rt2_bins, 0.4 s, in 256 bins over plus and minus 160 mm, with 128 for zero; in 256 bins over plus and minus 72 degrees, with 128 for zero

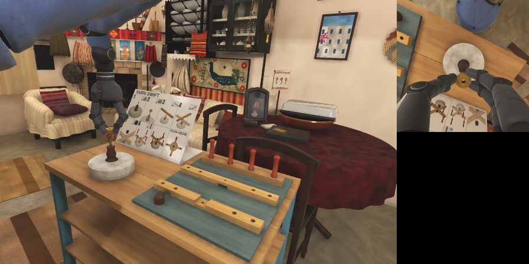R 556 185 177, 1 0 -100, -54 84 -1, 21, tips 0 -24 176, 15 15 177, -15 24 178. Base. Camera 188 -628 446, 69 66 -31, 70 -71 5

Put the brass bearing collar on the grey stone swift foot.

0 125 127 118 129 128 128 245 128 128 128 128 128 128 128 127 127 128 128 128
